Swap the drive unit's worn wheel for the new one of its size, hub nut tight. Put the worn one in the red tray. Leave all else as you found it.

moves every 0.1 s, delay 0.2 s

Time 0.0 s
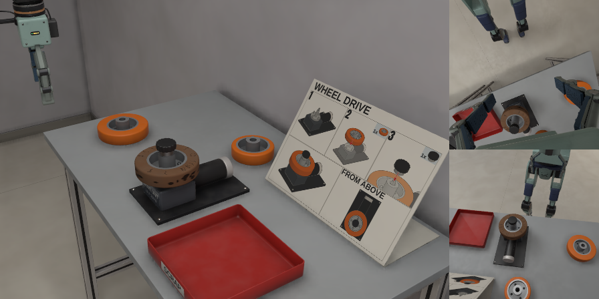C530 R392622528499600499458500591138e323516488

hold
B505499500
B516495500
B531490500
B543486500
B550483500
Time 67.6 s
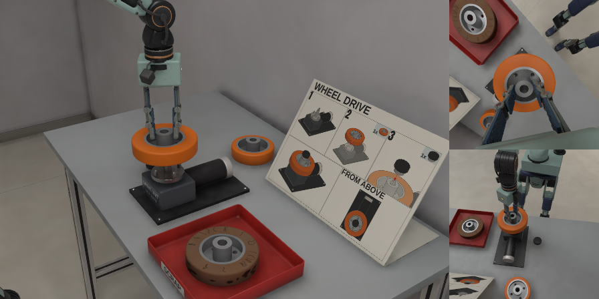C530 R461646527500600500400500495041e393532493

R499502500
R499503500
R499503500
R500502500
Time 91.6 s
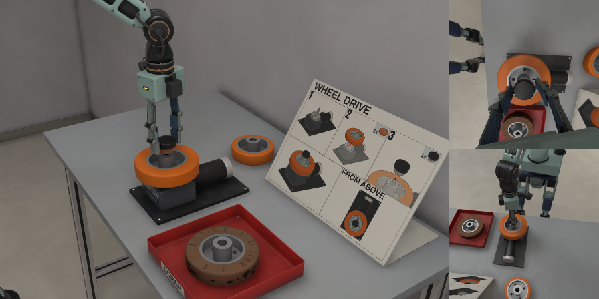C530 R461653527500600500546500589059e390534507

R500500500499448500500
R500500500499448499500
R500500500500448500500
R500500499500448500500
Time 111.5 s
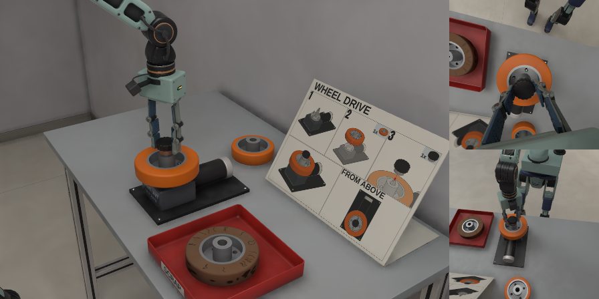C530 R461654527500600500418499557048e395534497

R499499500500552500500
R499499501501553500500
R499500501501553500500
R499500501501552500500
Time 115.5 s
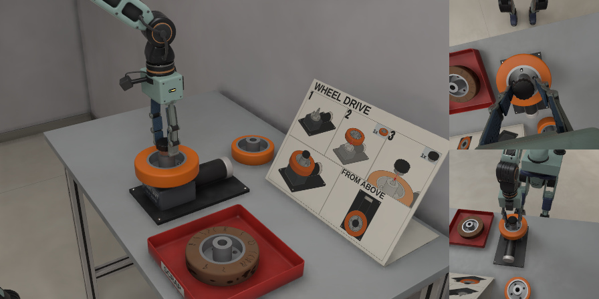C530 R461655527500600500433500574059e393534500

R500500500500448500500
R500500500500448500500
R500500500500448500500
R500500500499447500500
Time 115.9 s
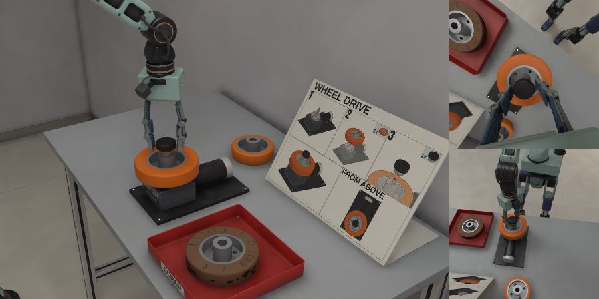C530 R461654527500600500400500493059e397535492

R500500500499448500500
R500501500500448500500
R500501500500448500500
R500500499500448500500
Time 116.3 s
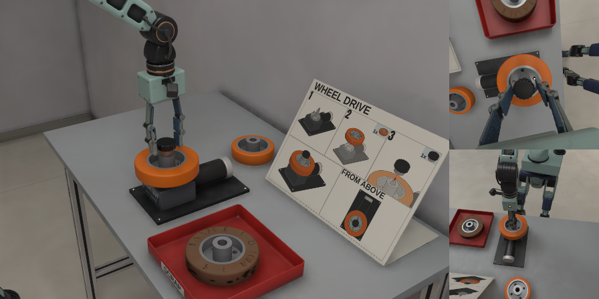C530 R461655527500600500436500423059e399536486

R500500500500447500500
R500500500500451500500
R500500500500470500500
R500500500500490500500
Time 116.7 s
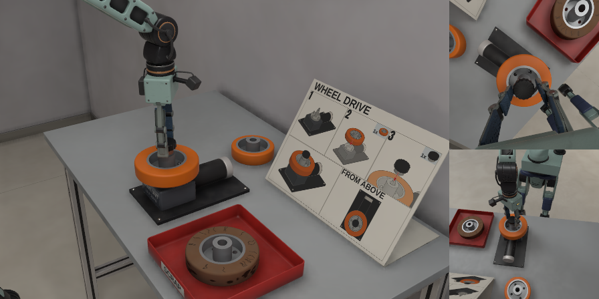C530 R461655527500600500509500400059e402538480

hold
R500500500500500500479
hold
R500500500
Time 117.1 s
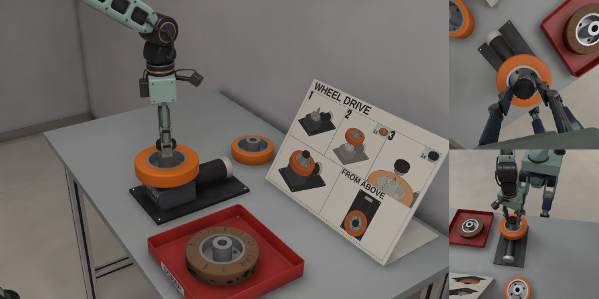C530 R461655527500600500518500402058e403539479

hold
hold
hold
hold
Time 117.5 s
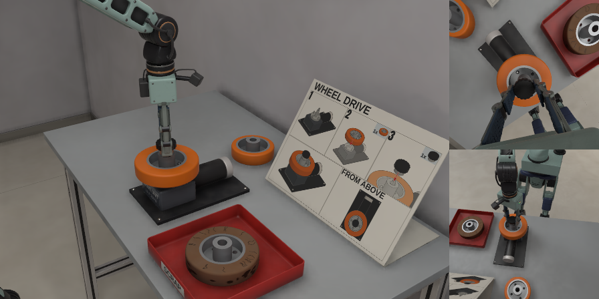C530 R461654528500600500518500402048e403539479

hold
R500500500500523500500
R500500500500545500500
R500500500500553500500
R500500500500552500500
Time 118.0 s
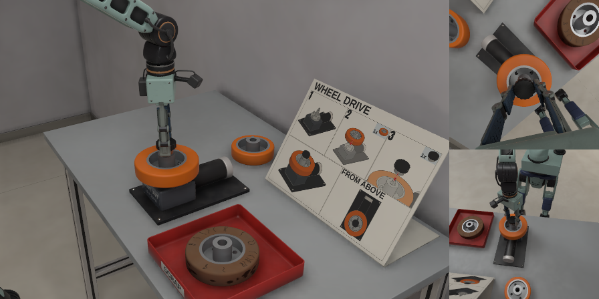C530 R461655528500600500484500401048e401538482

R500500499501552500500
R500500499501553500500
R500500499501553500500
R500500500500553499500
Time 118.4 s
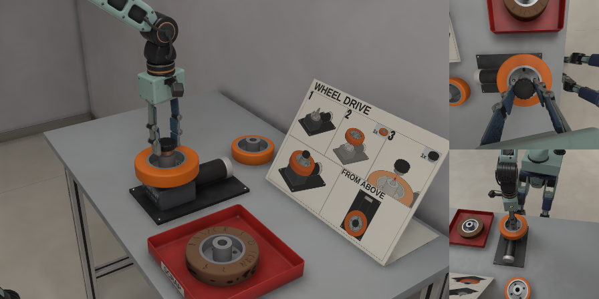C530 R461655528499600500424499435048e399536487

R500500500500552499500
R500500500500552499500
R500500500500553500500
R499500500501552500500
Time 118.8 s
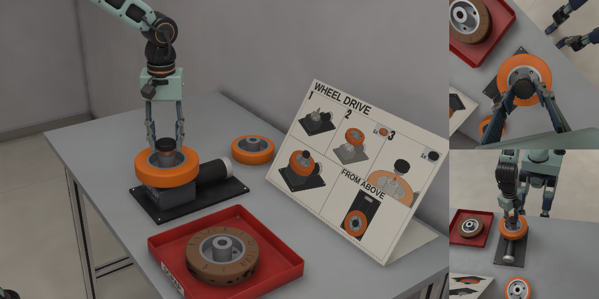C530 R461655527499600500402499520048e396535494

R499500500501552500500
R499500500500553500500
R499500500500552500500
R499500500501552501500
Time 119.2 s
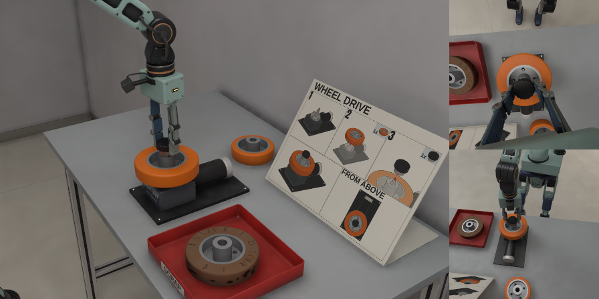C530 R461655527500600500447500585048e393534500

R499500500501553501500
R499500501501552500500
R499500501501553500500
R499500501502553500500
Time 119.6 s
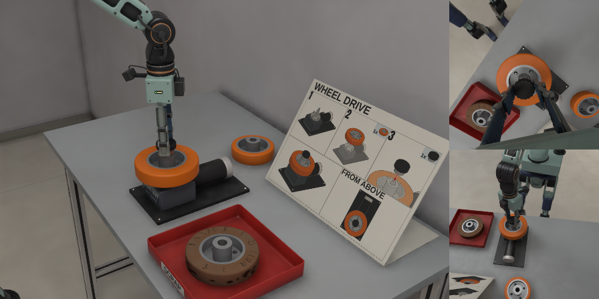C530 R461655527500600499523501597048e391535507

R499500501502552500500
R499500501502553500500
R499500501501552499500
R499500501501552499500
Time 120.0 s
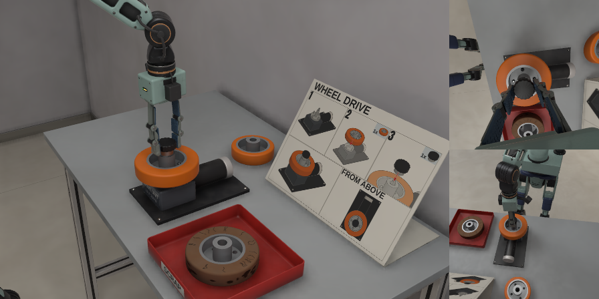C530 R461655527499600499581501559048e389536511

R499501501501553499500
R499501501500553499500
R499501502500552500500
R499501502500548500500
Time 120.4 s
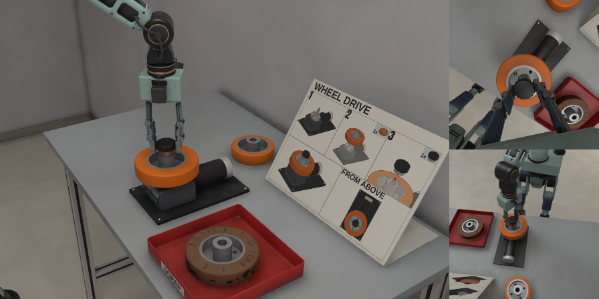C530 R461655527499600500598501482048e387538517

R499501502500530500500
R499501502500510500500
hold
hold
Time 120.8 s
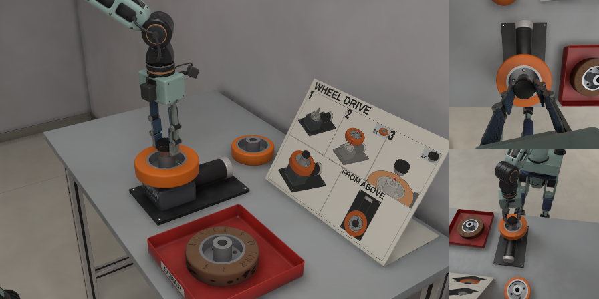C530 R461655527500600500573500432048e385540523

R499501502500499500515
R499501502500499500511
R500500501
hold
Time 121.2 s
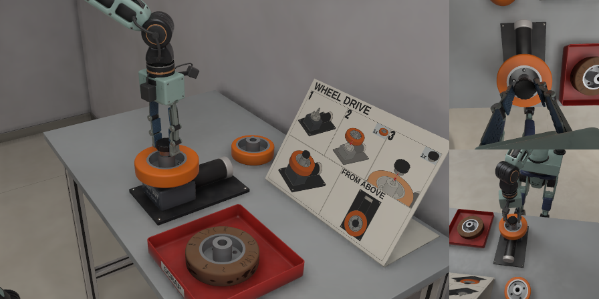C530 R461655527500600500573500432056e385540523

R500500499500496500500
R500500499500478500500
R500500500500458499500
R501500500500449499500
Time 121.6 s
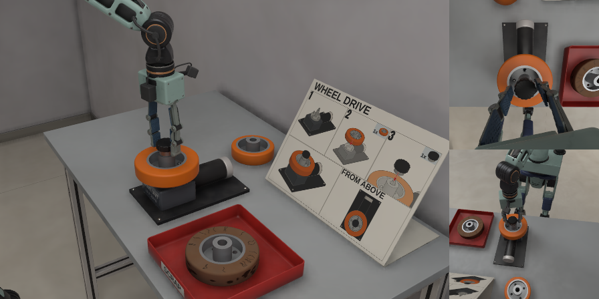C530 R461655527500600500582500443059e386539522

R500500500499448500500
R501499500499447500500
R500500500500448500500
R500500499500447500500
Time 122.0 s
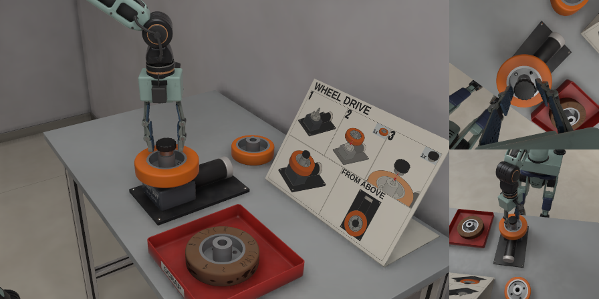C530 R461655528500600500598500519059e388537515

R500500499500447500500
R500500500500448500500
R500500500500448500500
R500499500499448499500
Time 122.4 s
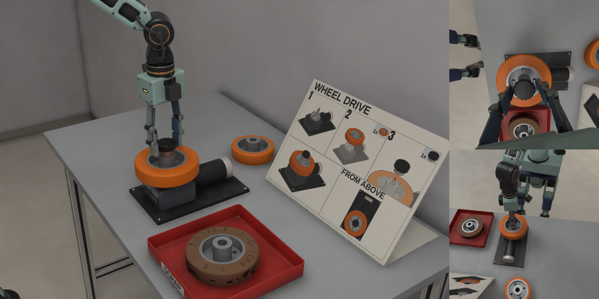C530 R461655527500600500555500584059e390535508

R500499500499448499500
R500500500500447500500
R501500500500447500500
R500500499499448500500
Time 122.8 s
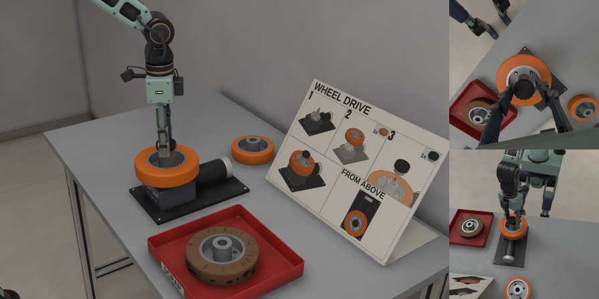C530 R461655527500600500477500597059e392534502

R499500500499448500500
R500501500500448500500
R501501500500448500500
R500500500499448500500
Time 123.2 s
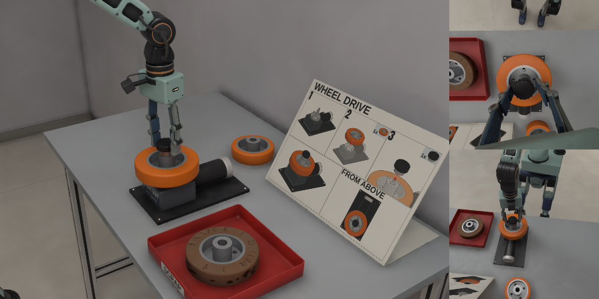C530 R461655527500600500419500559059e394534498

R500499500499448500500
R500500499499448500500
R500500499500447500500
R500500500500447500500
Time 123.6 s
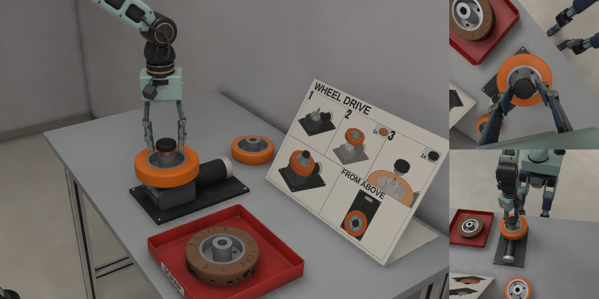C530 R461655527500600500401500484059e397535492

R500501500499448500500
R500501500499449500500
R500500500500447500500
R500500499500447500500
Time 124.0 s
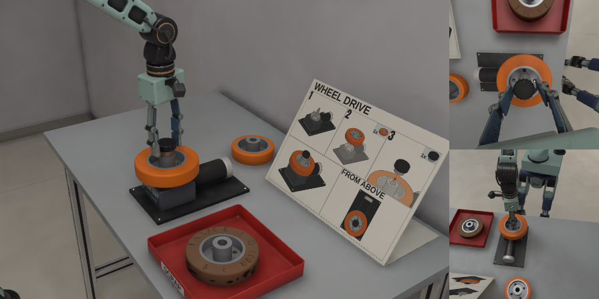C530 R461655527500600500452500412059e401537484

R500500500499451500500
R500500500500471500500
R500500500500491500500
hold
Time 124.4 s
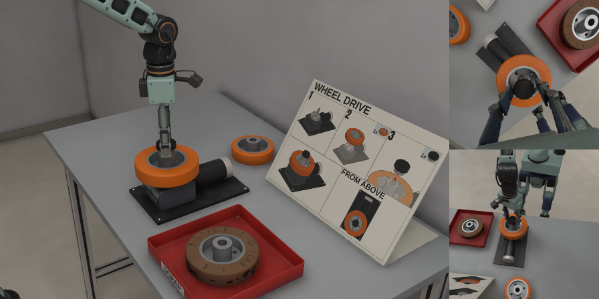C530 R461655527500600500517500401059e403539479

R500500501500500500479
hold
hold
hold
hold
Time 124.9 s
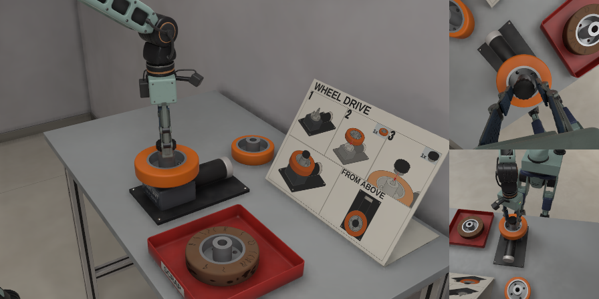C530 R461655527500600500518500402059e403539479

hold
hold
hold
hold
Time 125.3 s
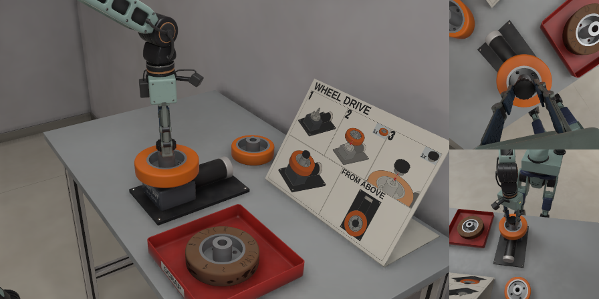C530 R461655528500600500518500402048e403539479

hold
R500500499500523500500
R500500499501546500500
R500500500501553500500
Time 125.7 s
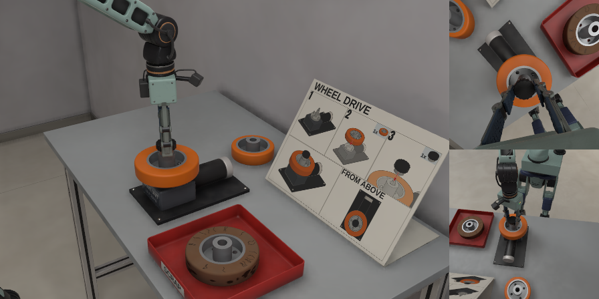C530 R461655528500600500504500400048e403539480

R500500500501553500500
R500500500501553500500
R500500500501553500500
R500500500501553499500
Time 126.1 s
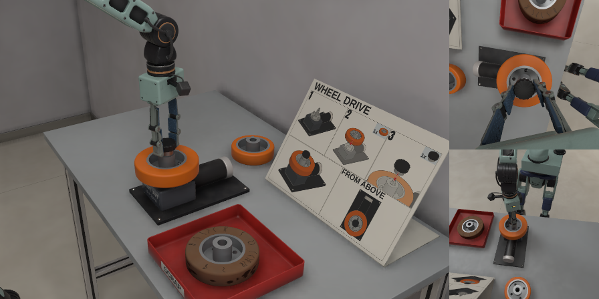C530 R461655527499600499438499422048e401537485

R499500500501554499500
R499500500501553499500
R499500500501553499500
R500500500500553499500
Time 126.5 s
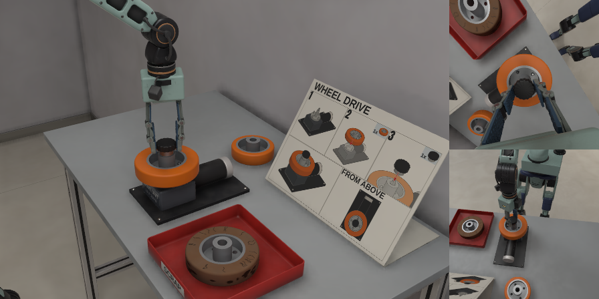C530 R461655527499600500400499491048e398536491

R500500500500553499500e491498518
R500500500500553500500
R499500501500552500500
R499500501500544500500
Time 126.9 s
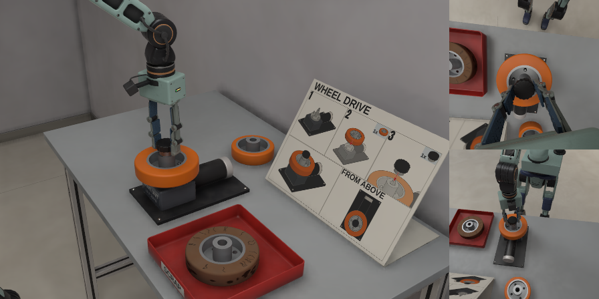C530 R461655527500600500432499574048e394535499

R500500501500535500500
R500500500500528500500
R500500500500522500500
R500500500500517500500
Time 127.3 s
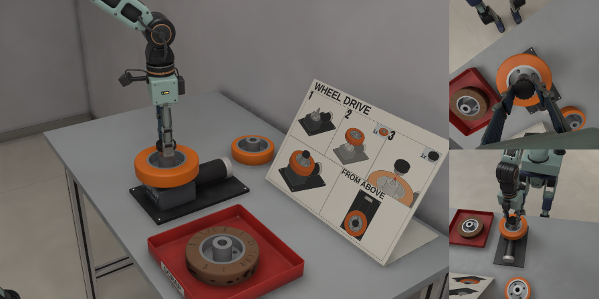C530 R461655527500600500482500598048e392535503

R500500501500514500500
R500500501501511500500
R499500500501509500500
R499500500500508500500
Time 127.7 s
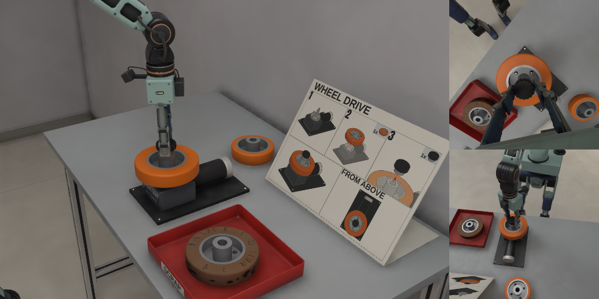C530 R461655527500600500499500600048e392535505

hold
hold
R500500501500503500516
hold
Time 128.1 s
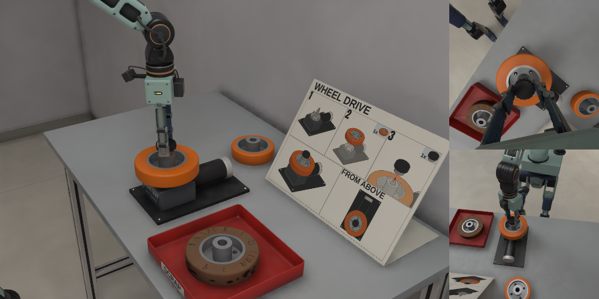C530 R461655527500600500504500600048e391535505

hold
hold
R500499499500501500526
R500493499
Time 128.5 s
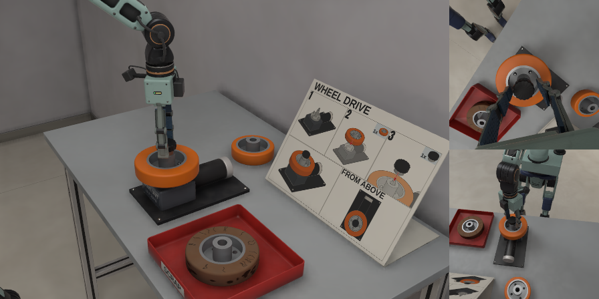C530 R461655528500600500507500600064e391535505

R500485500
R500478500
R499474500
R499474500
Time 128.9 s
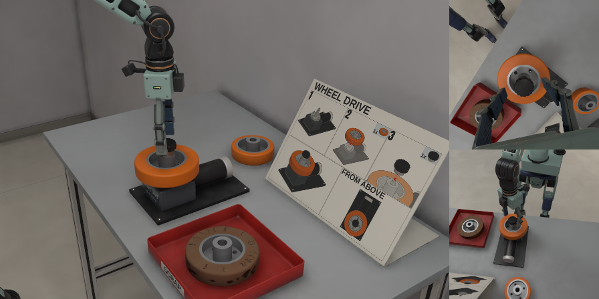C530 R461651527501600500507500600090e390534505

R500476500
R501480500
R500485500
R500491500
